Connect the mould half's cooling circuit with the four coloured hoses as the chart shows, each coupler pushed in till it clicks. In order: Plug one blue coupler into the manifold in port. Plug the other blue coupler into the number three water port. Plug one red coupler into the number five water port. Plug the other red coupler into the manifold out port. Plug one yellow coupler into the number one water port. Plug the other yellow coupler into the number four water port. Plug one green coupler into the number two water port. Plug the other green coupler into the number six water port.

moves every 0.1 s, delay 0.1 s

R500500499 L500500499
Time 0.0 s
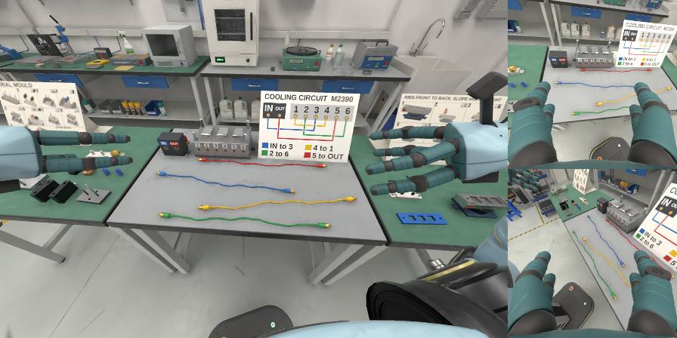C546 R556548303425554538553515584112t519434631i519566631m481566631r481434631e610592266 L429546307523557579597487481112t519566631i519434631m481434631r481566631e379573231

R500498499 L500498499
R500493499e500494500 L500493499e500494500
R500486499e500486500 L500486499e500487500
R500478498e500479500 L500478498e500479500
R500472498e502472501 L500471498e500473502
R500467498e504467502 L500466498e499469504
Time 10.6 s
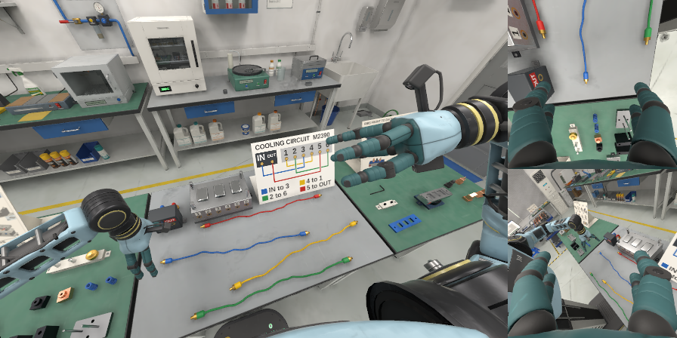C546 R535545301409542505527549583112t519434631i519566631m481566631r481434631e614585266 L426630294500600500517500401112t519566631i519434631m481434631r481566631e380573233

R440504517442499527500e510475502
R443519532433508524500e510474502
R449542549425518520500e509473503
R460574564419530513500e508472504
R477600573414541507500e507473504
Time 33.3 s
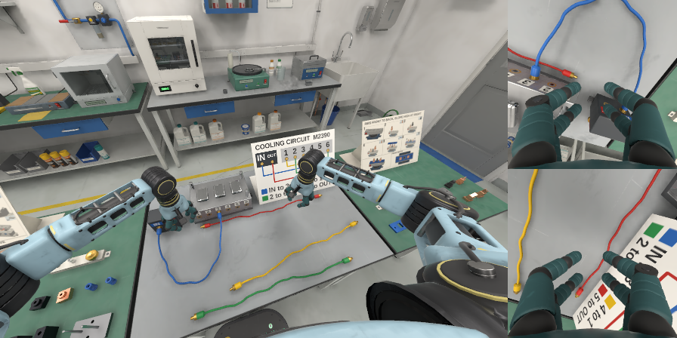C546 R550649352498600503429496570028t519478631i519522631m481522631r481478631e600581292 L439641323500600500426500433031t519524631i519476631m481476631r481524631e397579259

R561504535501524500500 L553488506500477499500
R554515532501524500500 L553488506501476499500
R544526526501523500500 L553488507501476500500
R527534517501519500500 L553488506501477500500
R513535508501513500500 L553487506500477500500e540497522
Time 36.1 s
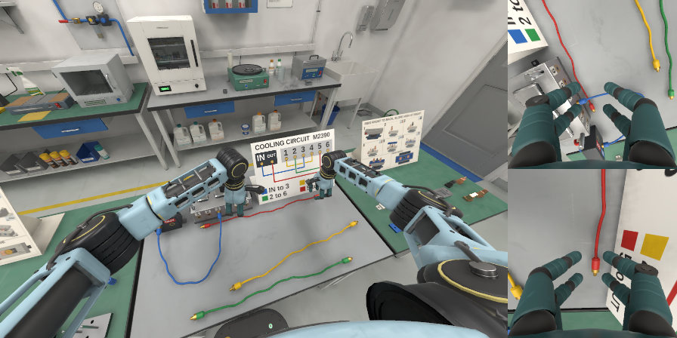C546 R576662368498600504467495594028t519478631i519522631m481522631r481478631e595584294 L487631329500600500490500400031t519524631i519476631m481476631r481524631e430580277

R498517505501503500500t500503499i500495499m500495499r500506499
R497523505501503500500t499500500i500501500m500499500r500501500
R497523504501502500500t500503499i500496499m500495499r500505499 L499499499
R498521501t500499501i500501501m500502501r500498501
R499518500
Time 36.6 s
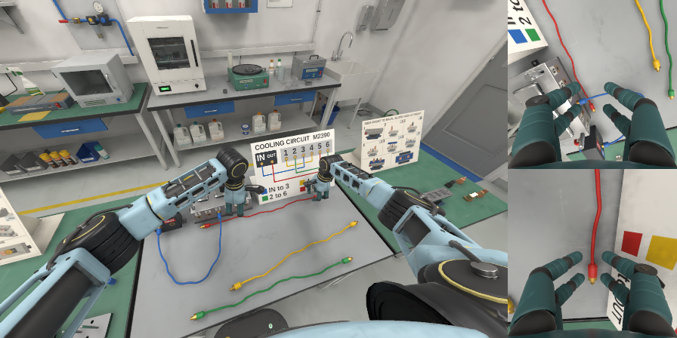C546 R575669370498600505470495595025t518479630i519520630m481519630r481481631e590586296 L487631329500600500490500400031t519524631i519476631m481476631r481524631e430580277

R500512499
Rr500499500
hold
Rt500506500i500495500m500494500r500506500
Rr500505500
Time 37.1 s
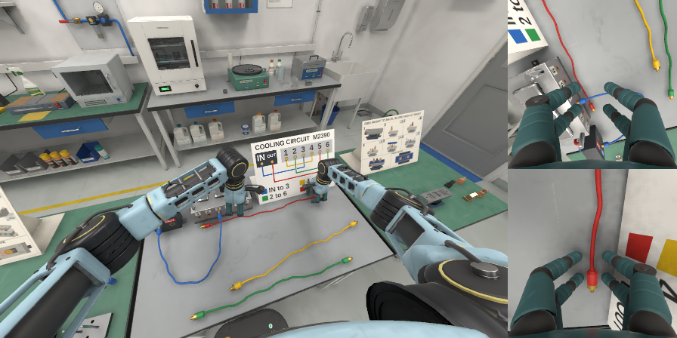C546 R576673371498600505470494595027t519478631i519521631m481521631r481479631e586588298 L487631330500600500490500400031t519524631i519476631m481476631r481524631e431580277

Ri500495500r500505500
Rt500506500i500495500m500494500r500505500
Rt500506500i500495500m500494500r500505500
Ri500495500m500497500r500505500
Rt500506500i500495500m500500499r500500499
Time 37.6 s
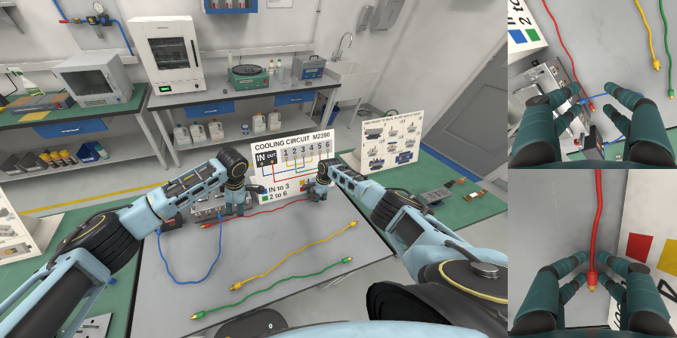C546 R576673371498600505470494595010t519488631i519514631m481515632r481485632e586588298 L487631330500600500490500400031t519524631i519476631m481476631r481524631e431580277

Rt500506500i500495500m500500499
Rt500506500i500495500
Rt500506500i500494500
Rt500507499i500493499
Rt500503498i500496498m500498499
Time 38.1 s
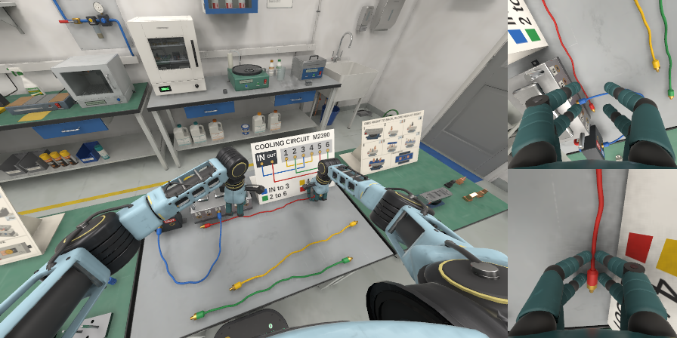C546 R576673371498600505470494595002t518492633i519511633m481516632r481484631e586588298 L487631330500600500490500400031t519524631i519476631m481476631r481524631e431580277

Rt500514493i500481490m500482493r500515494
Rt500523486i500467479m500469483r500529485
Rt500530481i500459470m500461474r500538476
hold
hold
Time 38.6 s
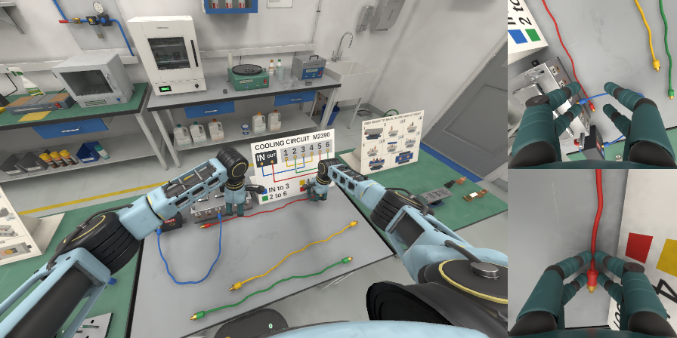C546 R576673371498600505470494595000t518493632i519509632m481513631r481487630e586588298 L487631330500600500490500400031t519524631i519476631m481476631r481524631e431580277

R500489494
R501476488
R503461478500502500500
R504452467500503500500e548475477
R502453456499505500500
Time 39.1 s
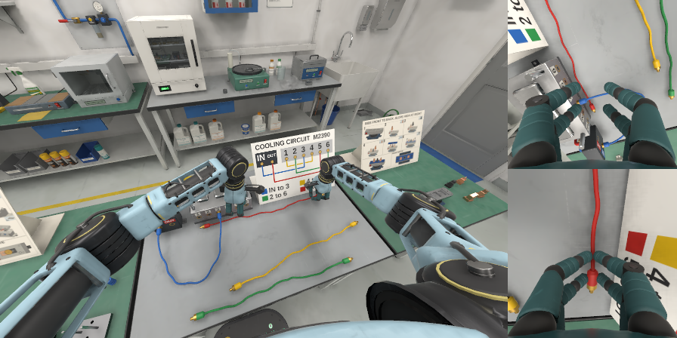C546 R576666367498600506471494596000t518493632i519509632m481513631r481487630e593586294 L487631329500600500490500400031t519524631i519476631m481476631r481524631e431580276

R500458446498507500500
R498466440497509500500
R497470437496511500500
R496472436496511500500
R497473435496512500500
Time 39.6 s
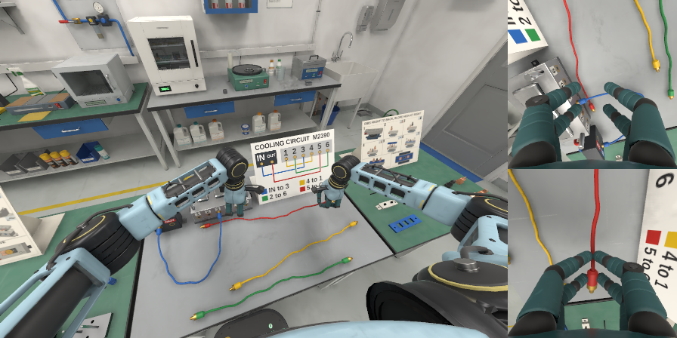C546 R576651346500600505482495598000t518493632i519509632m481513631r481487630e612573282 L486631330500600500490500400031t519524631i519476631m481476631r481524631e430580277

R500473435497512500500
R505474435497512500500 L499501499
R513476439497511500500 L499511499
R521479445497510500500 L499524500
R531483453497509501500 L499540501500499500500
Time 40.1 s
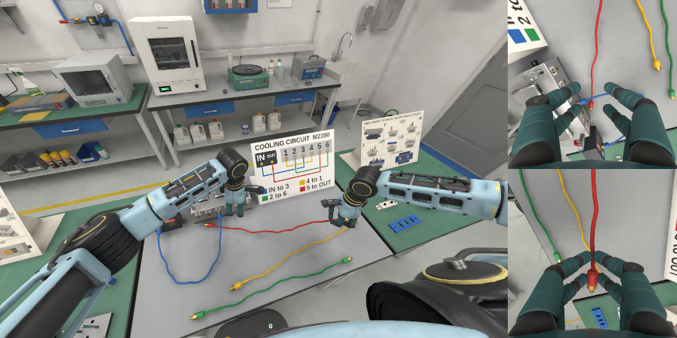C546 R578641321500600503498497600000t518493632i519509632m481513631r481487630e621551270 L486633330500600500490500400031t519524631i519476631m481476631r481524631e431580277

R538486460498508501500e497447469 L498552502500498500500
R544489466498507501500e494454471 L498559502
R546491471499506500500 L499560501501498500500
R543492476499505500500 L499551500
R535494481500504499500 L499539499
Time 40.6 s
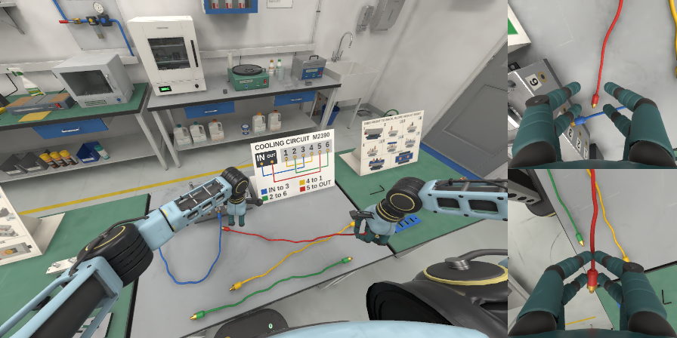C546 R594636307500600501508499600000t518493632i519508632m481513631r481487630e620528259 L486654331500600499493499400031t519524631i519476631m481476631r481524631e436586275

R522495488 L499524498
R511497493 L499512498
hold
hold
hold
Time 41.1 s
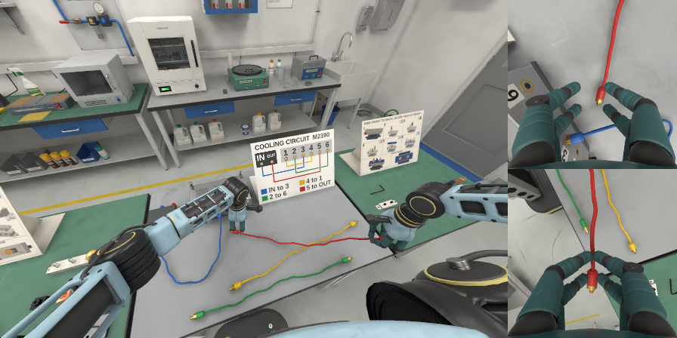C546 R602635303500600501511499599000t518493632i519508632m481513631r481487630e618522254 L486662331500600500493500400031t519524631i519476631m481476631r481524631e439589273

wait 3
L498500499
hold
hold
L498499498
hold
hold
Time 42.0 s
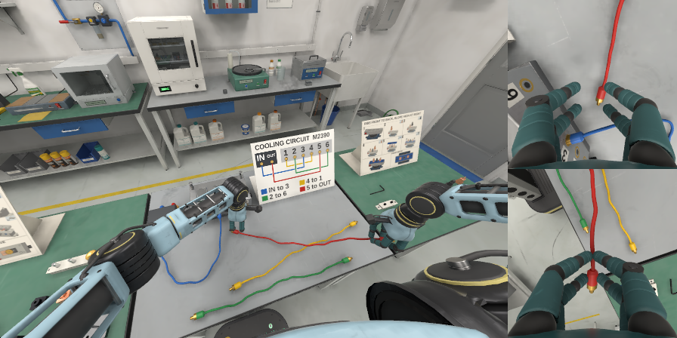C546 R602635303500600501511499599000t518493632i519508632m481513631r481487630e618522254 L486662331500600500493500400031t519524631i519476631m481476631r481524631e439589273

hold
L500503495500504499500t500498499i500503499m500504499r500496499
L501506490500509499500t500493498i500510497m500511497r500489497
L501511485500514499500t500497500i500505499m500505499r500495499
L501514483500516500500t500493499i500511497m500511497r500489497
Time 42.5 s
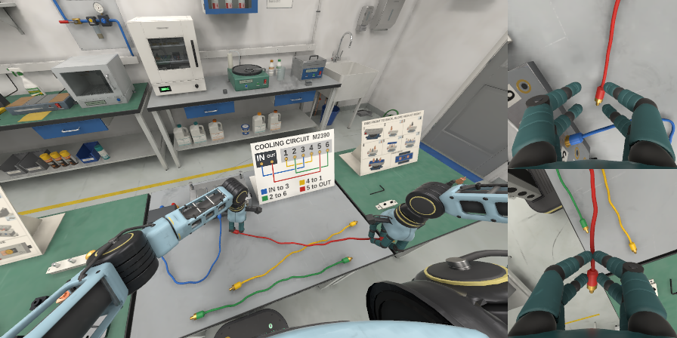C546 R602635303500600501511499599000t518493632i519508632m481513631r481487630e618522254 L486663330500600500489500401027t519522630i519478630m481479630r481521630e438590272

L500518485500513500500t500502502i500497502m500496502r500504502
L500519490500509500500t500503501
L499520494t500504501m500493502
L500519497i500496501
L499513498
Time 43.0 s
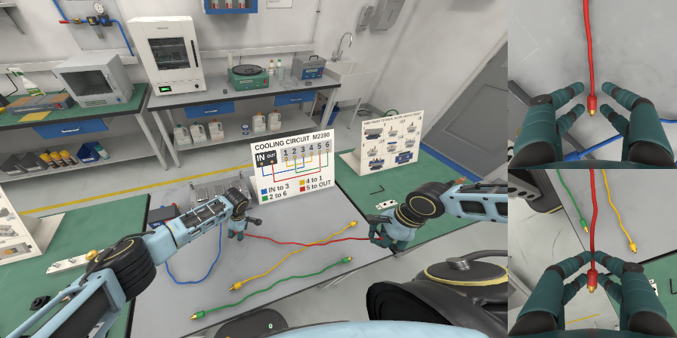C546 R602635303500600501511499599000t518493632i519508632m481513631r481487630e618522254 L486670325500600500473500404025t519521631i519480631m481480631r481520631e437593270

hold
hold
Lt500495500i500505500m500505500r500494500
hold
Lt500495500i500505500m500505500
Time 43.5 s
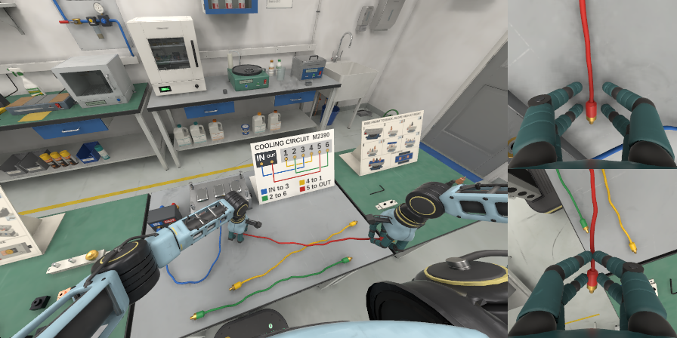C546 R602635303500600501511499599000t518493632i519508632m481513631r481487630e618522254 L486674325500600500473500404026t519521631i519479631m481479631r481521631e438594270

Lt500495500i500505500m500505500r500494500
Lt500495500i500505500m500505500r500494500
Lt500495500i500505500m500505500
Lt500495500i500505500m500501500r500499500
Lt500495500i500505500m500500499
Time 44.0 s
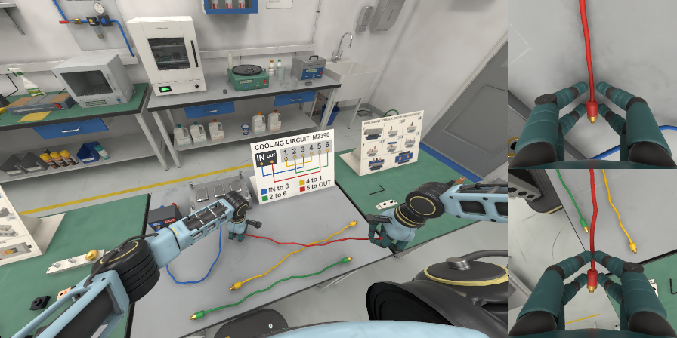C546 R602635303500600501511499599000t518493632i519508632m481513631r481487630e618523254 L486673325500600500473500404010t519512631i519487631m481485632r481515632e438594270

Lt500495500i500505500m500500499
Lt500495500i500505500
Lt500494500i500506500
Lt500493499i500507499
Lt500492496i500511495m500510497r500489496
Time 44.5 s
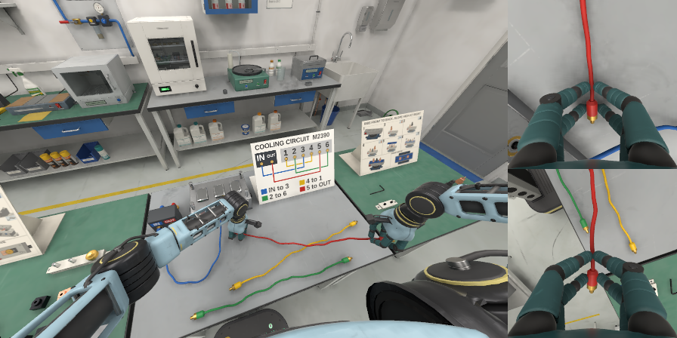C546 R602635303500600501511499599000t518493632i519508632m481513631r481487630e618523254 L486673325500600500473500404003t519509632i519490632m481484631r481515632e438594270

Lt500481489i500527484m500525488r500473487
Lt500473482i500539472m500537477r500462476
Lt500471481i500541469m500539474r500461473
Li500540470
hold
hold
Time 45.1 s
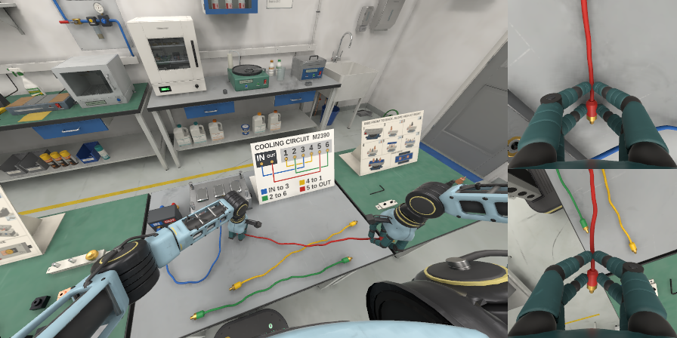C546 R602635303500600501511499599000t519493632i519508632m481513631r481487630e618523254 L486673325501600500473500404001t519508632i519491632m481486631r481512631e438594270

R490499496500499500500 L499487499500501500500e494494504
R479499493500498500500 L499472499500502500500e486490506
R464499491500495500500 L497453499500503500500e477485507
R452500490500493501500 L492442497500503500500e472483507
R442501496500491501500 L480444494500505500500e465483503
R436503503500489501500 L467454491500506500500
